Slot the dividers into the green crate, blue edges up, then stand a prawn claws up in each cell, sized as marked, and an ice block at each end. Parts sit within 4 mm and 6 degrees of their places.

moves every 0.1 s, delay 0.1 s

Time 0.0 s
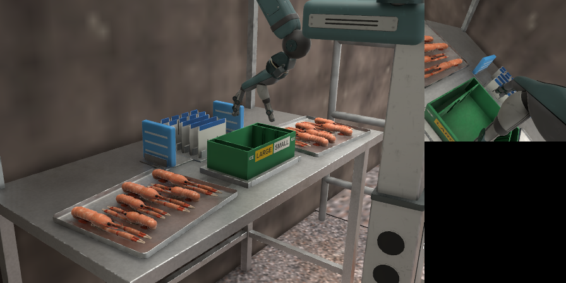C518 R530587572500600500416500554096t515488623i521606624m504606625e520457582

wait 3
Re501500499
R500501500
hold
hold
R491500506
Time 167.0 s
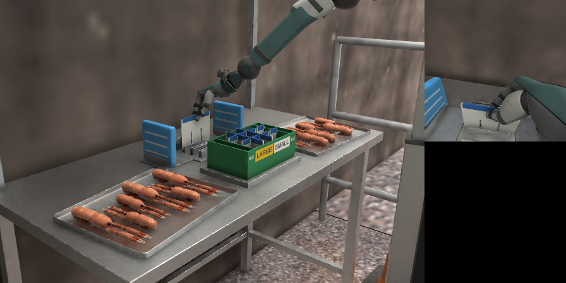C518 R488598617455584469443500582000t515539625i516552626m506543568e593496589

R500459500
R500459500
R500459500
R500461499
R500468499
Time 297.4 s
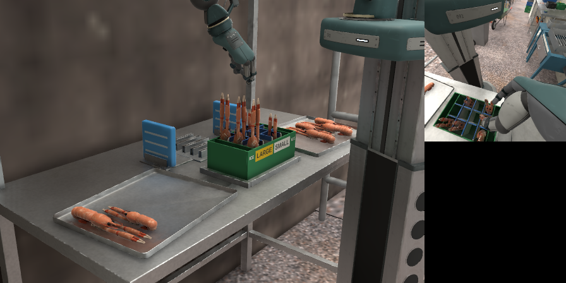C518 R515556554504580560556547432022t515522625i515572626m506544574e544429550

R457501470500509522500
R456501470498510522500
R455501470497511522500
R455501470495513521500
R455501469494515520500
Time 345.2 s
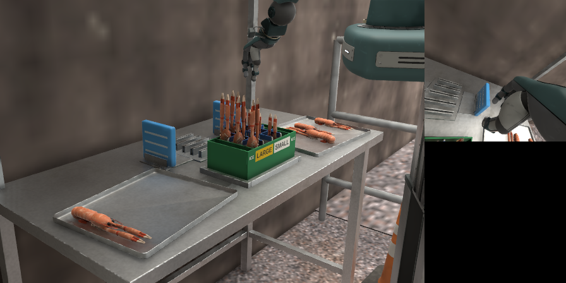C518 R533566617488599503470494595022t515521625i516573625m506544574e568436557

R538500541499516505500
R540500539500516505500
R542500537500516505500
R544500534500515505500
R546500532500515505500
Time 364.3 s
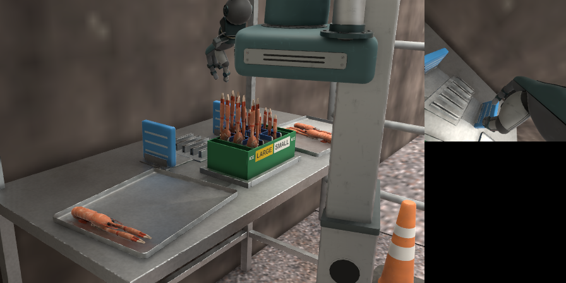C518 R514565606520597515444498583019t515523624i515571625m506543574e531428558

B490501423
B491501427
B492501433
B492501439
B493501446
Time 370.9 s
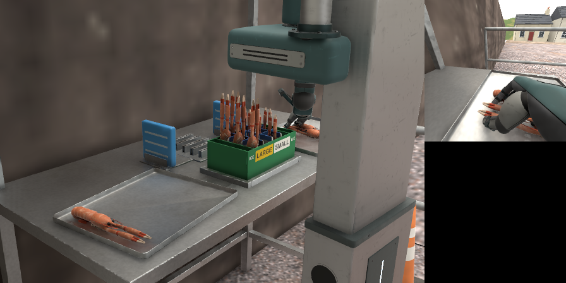C518 R575622664460577549577500563015t516525624i515567625m506543566e570501588

R502467498499500499500
R503460496498499498500
R504456492496498497500t500506499i501494498m500501500
R506455488495497496500t500507499i501493498m500501499
R509457483494497495500t500508498i501492498m500501498
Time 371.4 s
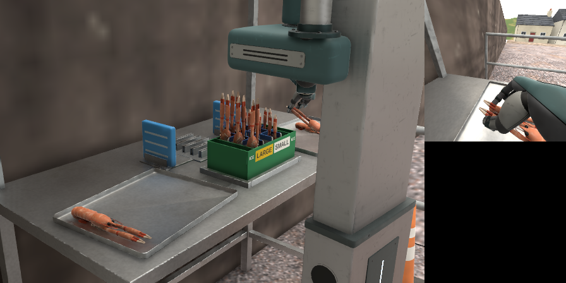C518 R578601661462581545576499565016t515525624i515567625m506544566e571478587

R512459478493496494500t501510498i501491498
R516462473492496493500t501511498i501490498m500500498
R521464470491496493500t501512497i502488497
R524466469492498494500
R526467469494501496500
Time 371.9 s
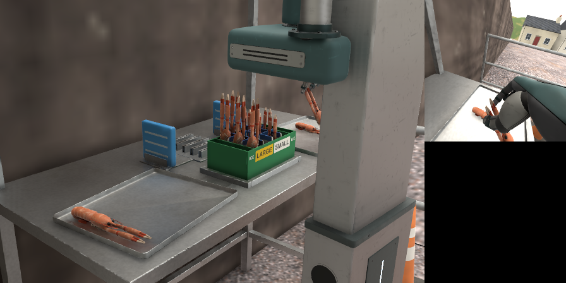C518 R588581646470590532572499569014t515526624i515566625m506544563e576453577

R525466470495504499500t501511498
R522465471495506502500
R513465471494509507500
R503467471492513511500
R493470472490516515500
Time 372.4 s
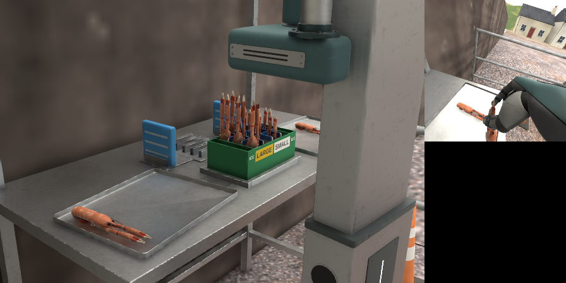C518 R596563630467591527581512558014t515526624i516566625m506544563e577434562

R484473472488518518500
R478475472485520519500
R474476472484521518500
R471476471482521517500
R470476472480521515500
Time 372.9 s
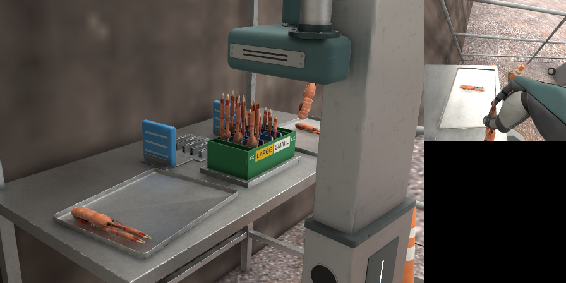C518 R583549614448583520585549518014t515526624i516566625m506544563e569420547

R469476472478521512500
R468475471475519510500
R468474471472516507500
R468474471470513505500t503511497i501489497
R469473471469509502500
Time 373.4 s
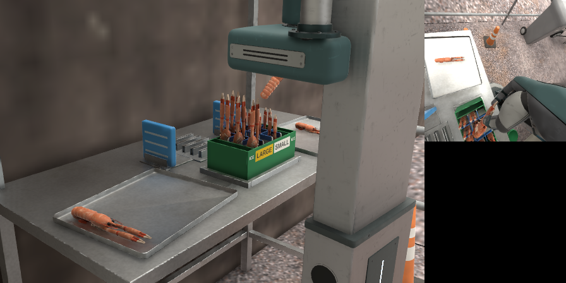C518 R566536598439579502574558465014t515526624i516566625m506544563e562416540

R470473471468506500500
R471474472468504498500
R472474474468502496500
R474476476471500494500
R477479479474499493500t499511497
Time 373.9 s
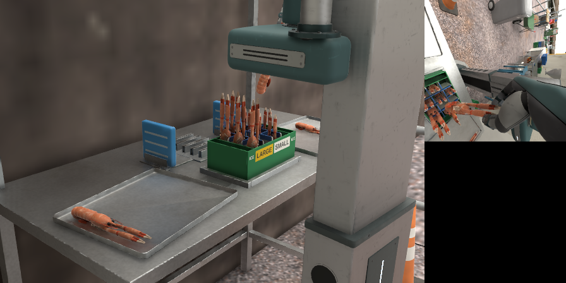C518 R550522581443574464573524436014t518526624i515566625m506544563e555418546

R481483483479498493500
R486487488484498495500
R492492493489498497500
R496496496494499498500
R499498498
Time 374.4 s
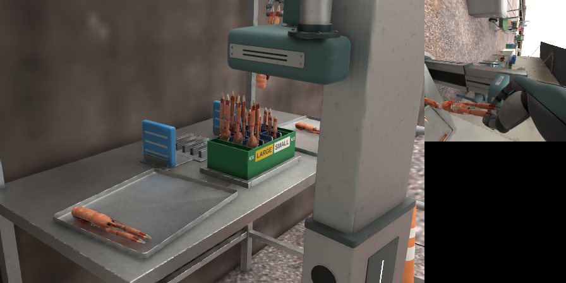C518 R543515575451567444576500435014t517526624i515566625m506544563e551421551

hold
hold
hold
R500500500
R499500499501500499500
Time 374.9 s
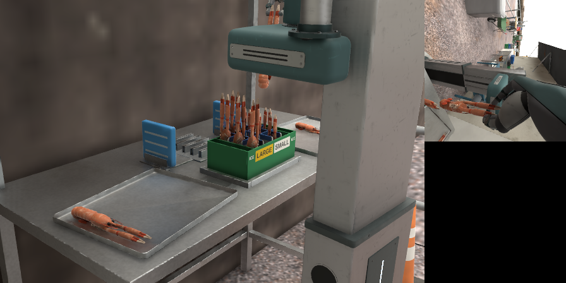C518 R543515574451567444576500435014t517526624i515566625m506544563e551421551

R498499497503501497500t499511497
R497498495505502495500
R496497494507502494500
R495497493509503493500
R494497492510503492500
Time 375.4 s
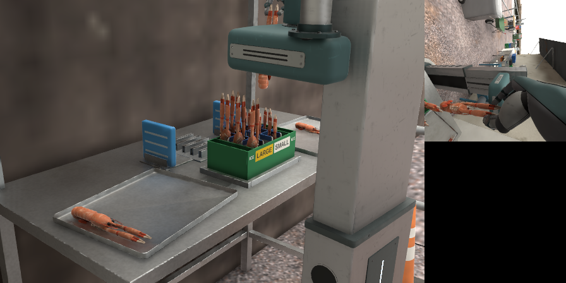C518 R541515572457577453573500432014t516526624i515566625m506544563e549417544

R494497492510504492500
R494497492510504493500
R495498492509504494500
R496498493507503495500
R497498496505502497500
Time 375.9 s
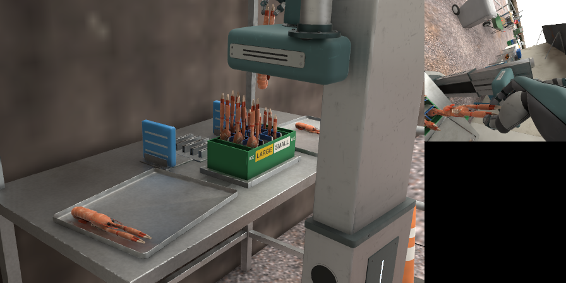C518 R539514568465589470569503428014t516527624i515566625m506544563e549412532

R498499498504501498500
R499499499502501499500
R500500499
hold
hold
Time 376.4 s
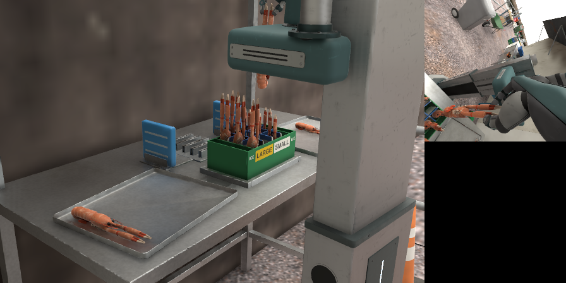C518 R538514568466590474568504427014t516527624i515566625m506544563e549412530

hold
R500500500501501499500
R500501500501502499500
R500506500501502498500
R500513500501503497500
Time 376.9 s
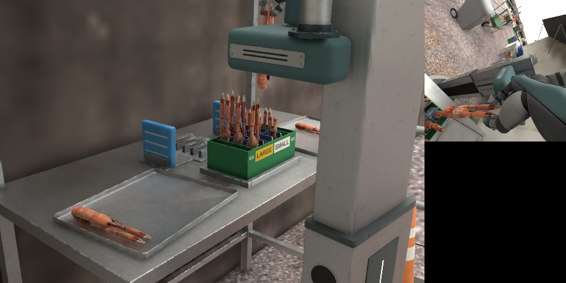C518 R538515568467591476567504425014t516527624i515566625m506544563e549412530

R500521500502503497500
R500529500
R500535500501501499500
R500538501
R500538500
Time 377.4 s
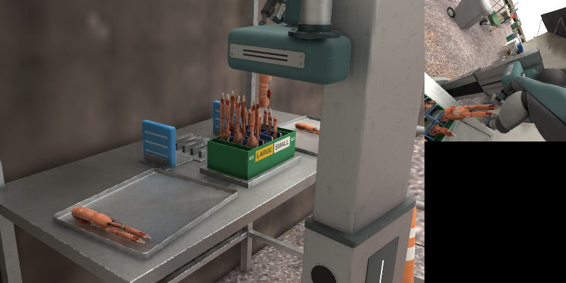C518 R538532568469593479564503423014t516526624i515566625m506544563e546416540

R500535499
R500528499
R500521500
R500513500
R500507500
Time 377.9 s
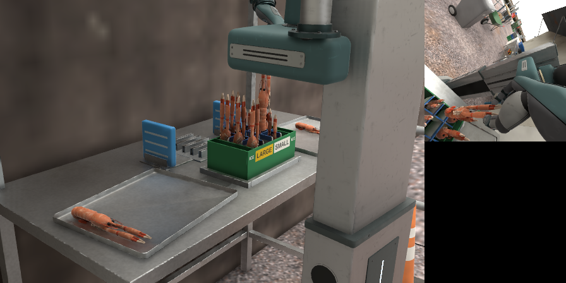C518 R538546568470593479564503423014t516527624i515566625m506544563e544421550

hold
hold
hold
R500502500
R500506500
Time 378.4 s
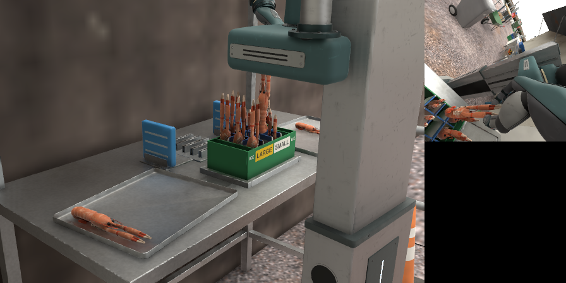C518 R538547568470593479564504423014t516527624i515566625m506544563e544422551

R500511499
R500516499
R500523499
R500531500
R500537500
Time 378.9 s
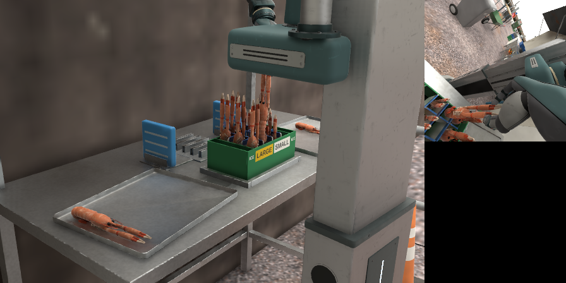C518 R538558568470593479564503423014t516527624i515566625m506544563e542428559

R500539500
R500534500
R500526500
R500518499
R500512500
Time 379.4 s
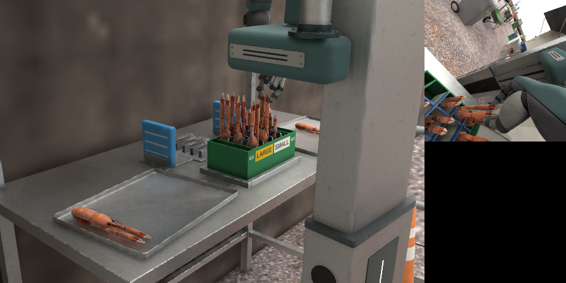C518 R538574568470593478564503423014t516527624i515566625m506544563e539440570

R500506500
hold
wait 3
R500501501
hold
R500501500
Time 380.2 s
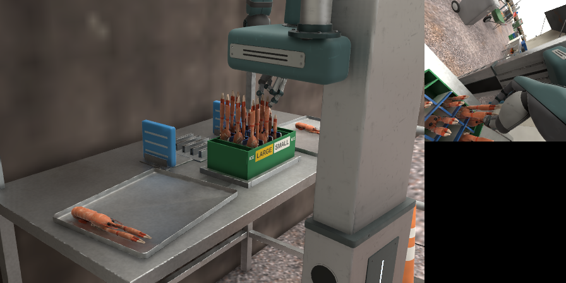C518 R538576568470593479564504423014t515527624i515566625m506544563e539441571

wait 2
R500502501497497503500
R501502502495494505500
R501502503494494506500
R501502503493494507500
R501502502493494507500
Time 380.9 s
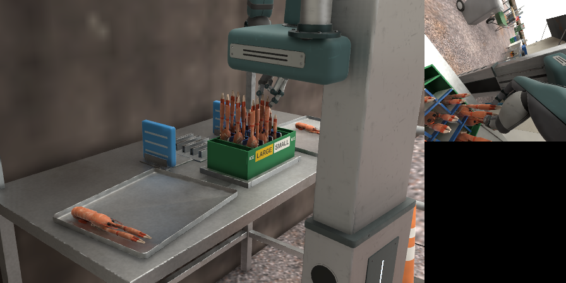C518 R538576568465589470569503428014t515527624i515566625m506544563e540444573

R500502502494494506500t501508498i502492498
R500502501t500503500i500497500
Rt500499500i500501500
Rt500497500i500503500
R500501500t500497500
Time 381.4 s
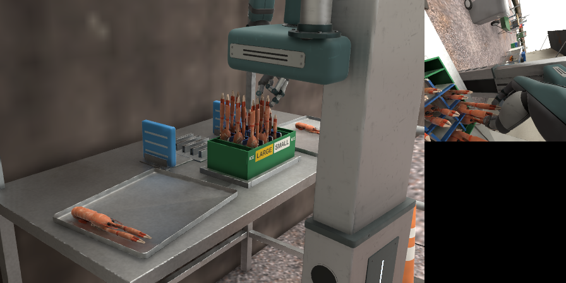C518 R538576569461584462574503432016t515525624i515568625m506544563e541446575

Ri500502500
hold
Ri500501500m500499503
R500499500i500501500m500500506
R500493500i500501500m500499507
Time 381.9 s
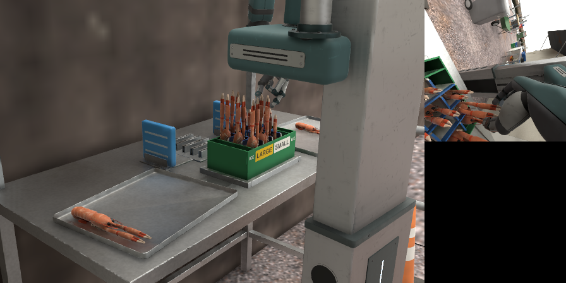C518 R538577569461584462574503432019t514523624i515570625m506544565e541446575

R500486500i500501500m500500506
R500480500t500499500m500500502
R500477500m500500502
R500479500t501499500m500500502
R501485500
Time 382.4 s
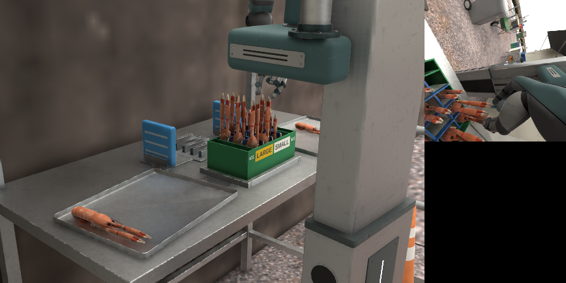C518 R538567569461584462574503432020t514522624i515572625m506543571e542439569

R501492500m500500502
R500497500
hold
hold
hold
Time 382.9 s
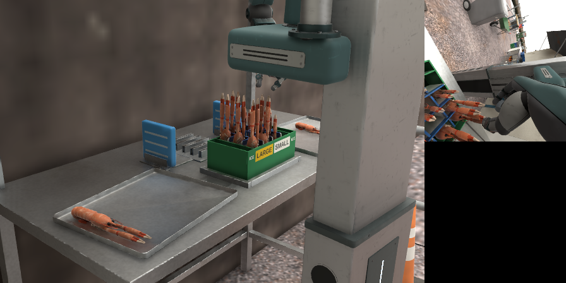C518 R538564569461584462574503432021t515522624i515572625m506543574e542437568

hold
hold
hold
hold
hold
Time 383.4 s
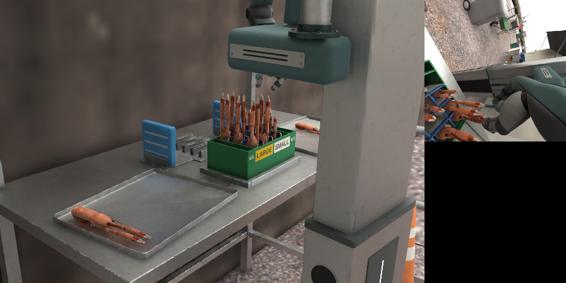C518 R538564569461584462574503432021t515522624i515572625m506543574e542437568

hold
R494491496502495502500t500497500i500503500
R485483490504490505500
R473483482507482507500
R465488476508476510500
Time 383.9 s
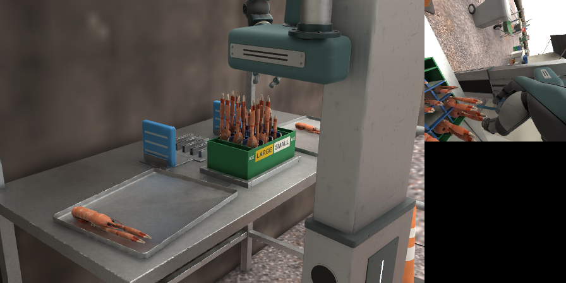C518 R534560566462584461580509441024t515520624i515574625m506543574e538430560

R463492473509472511500
R465496473508472512500
R467498473507472512500
R467499474507471512500
R466499475506471513500
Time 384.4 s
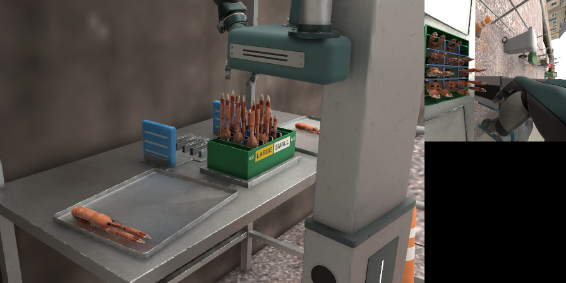C518 R514557551466583455594533491025t515519624i515575625m506543574e526421541

R466500476506471513500
R466500476505471513500
R465500476505471513500
R463500476505471513500
R463500475504471513500
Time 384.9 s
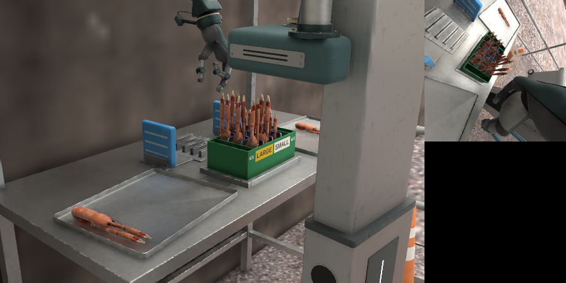C518 R494557536474581448574551543025t515519624i515575625m506543574e519418526

R462500475504471514500
R463500476504471514500
R466500476503471513500
R469500476503471512500
R473500476503470512500
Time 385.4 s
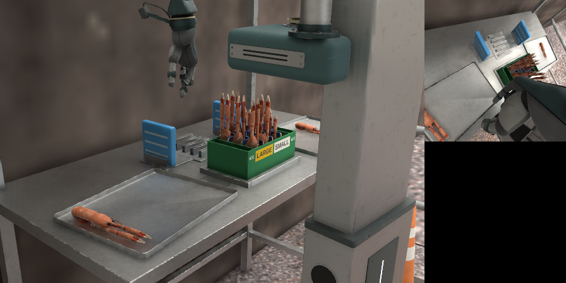C518 R475557521486580441527560575025t515519624i515575625m506543574e515418516

R478500476503469511500
R483500477503469510500
R486500478504470509500
R488500478504470508500
R489500478505470508500
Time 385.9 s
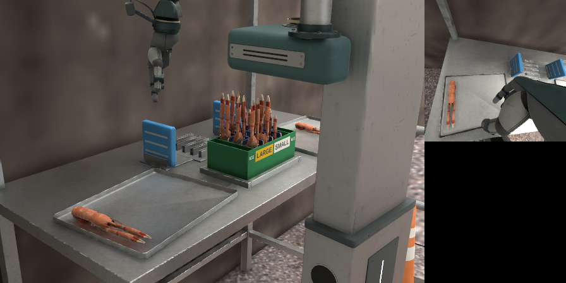C518 R466557509505583444471555578025t515519624i515575625m506543574e513419510

R490499477505469508500
R490499477506470508500
R490499477506470508500
R490499476507470508500
R490499476507470509500
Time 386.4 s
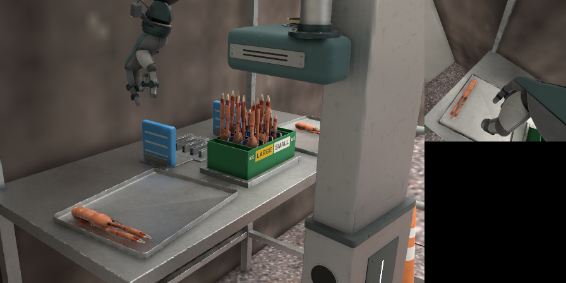C518 R461557498520590461425540552025t515519624i515575625m506543574e512419505

R491499476507471509500
R492500475508471509500
R492500475509471509500
R492499475509471509500
R493499475509471510500
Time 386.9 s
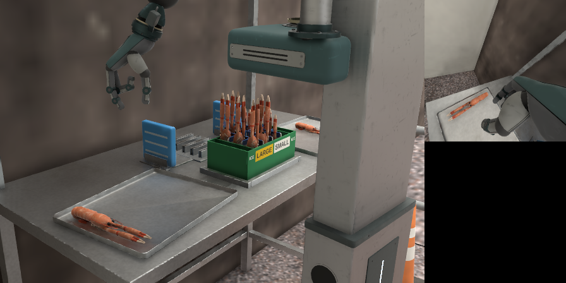C518 R456557486519597488402520507025t515519624i515575625m506543574e510420498

R493500475510472511500
R493500475510472511500
R493500475511472511500
R493502476511473512500
R493507476511473513500
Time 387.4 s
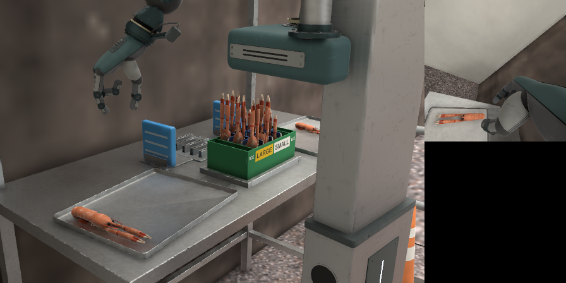C518 R451557475499599513409505458025t515519624i515575625m506543574e508422492

R493515475512473513500
R495528476512475513500
R498541479511477513500
R503550485508483510500
R508554492505489507500
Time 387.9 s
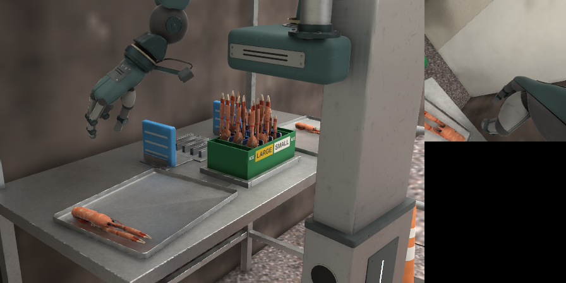C518 R447571464467591526437500422025t515519624i515575625m506543574e494438480

R513554499503494504500
R517553504502497502500
R520550506
R521546507
R518535507500500500500
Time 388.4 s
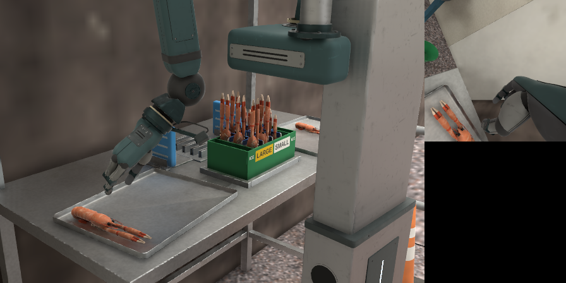C518 R454599465460588527444500417025t515519624i515575625m506543574e480466473

R514524506
R508512503
hold
R501500500
hold
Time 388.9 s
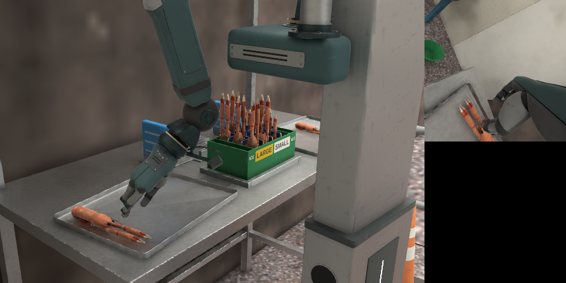C518 R459608467460588527444500417025t515519624i515575625m506543574e478473472

R500501500
R501509500
R502519501
R502526501
R502527501
R502523500
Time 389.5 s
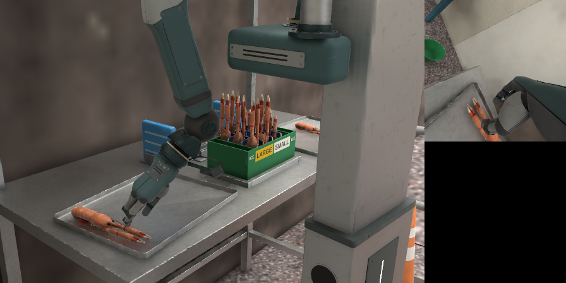C518 R460617467460588527444500417025t515519624i515575625m506543574e476484471

R501517500
R501513500
R501512500
R500507500
hold
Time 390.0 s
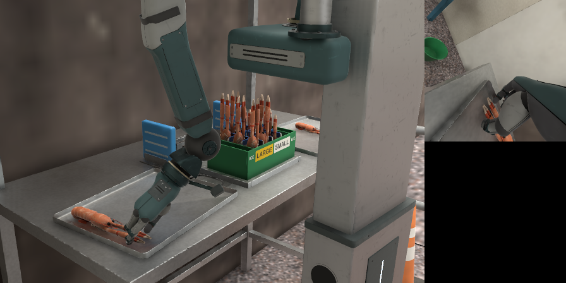C518 R460625467460588527444500417025t515519624i515575625m506543574e476491471

hold
Rt500505500i500495500
hold
Ri500495500
Rt500504500i500495500
Ri500495500
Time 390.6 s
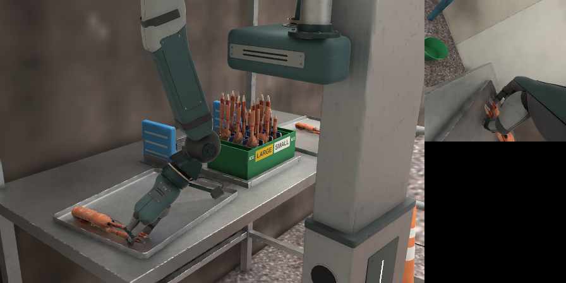C518 R460625467460588527444500417018t515524624i515570625m506543574e476491471

Rt500499500i500499500
Rt500503499i501495499
Rt500508498i501491497m500500497
Rt501512498i502489497
Rm500500497
Rm500500497
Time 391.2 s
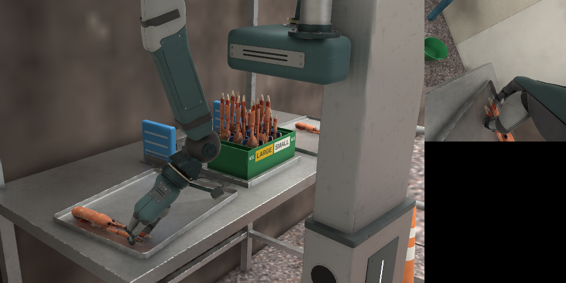C518 R460625467460588527444500417015t515525624i516567625m507543571e476491471

Rm500500497
Rm500500497
Rm500500497
R500496500
R499492500i500490498m500500497
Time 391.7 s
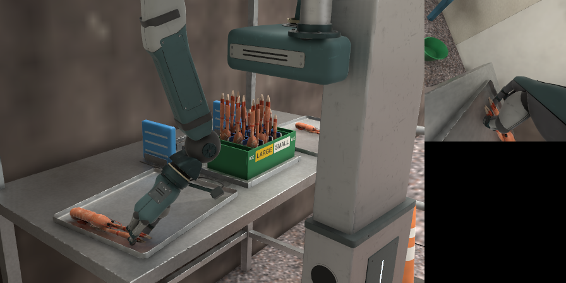C518 R460625467460588527444500417014t515526624i516567625m507543566e476491471

R498484500
R498476501500500501500
R496466502m500501498
R494459504501500502500
R491456508503499504500
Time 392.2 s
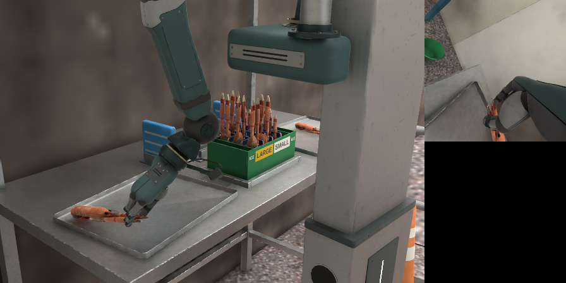C518 R458610468458587527444500417015t515526624i515567625m507544563e477476472

R488456511504498506500
R483457515505499508500
R478460518505499509500
R472464521506500509500
R467466523506501509500
